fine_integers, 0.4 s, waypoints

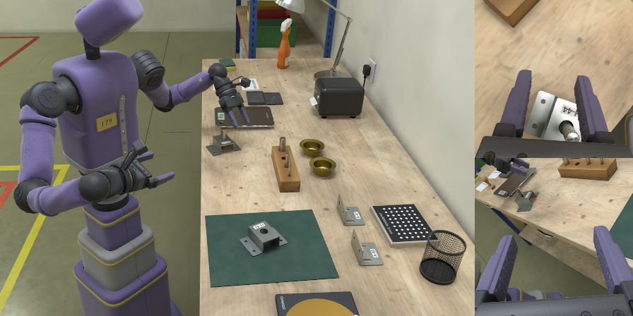R 357 -66 1109, -3 98 -18, 95 -3 -31, 68. L 224 381 1015, 66 -10 -74, -15 -99 0, 38. Camera 1109 -645 1699, -56 64 -52, 75 66 1
35703,-6620,110859,-14694,-10969,-8837,6800,22412,38149,101467,28701,-2201,11088,3818

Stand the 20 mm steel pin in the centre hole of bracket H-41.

35723,-6589,110859,-14680,-10979,-8844,6800,32635,42061,101921,29073,-411,11567,3818
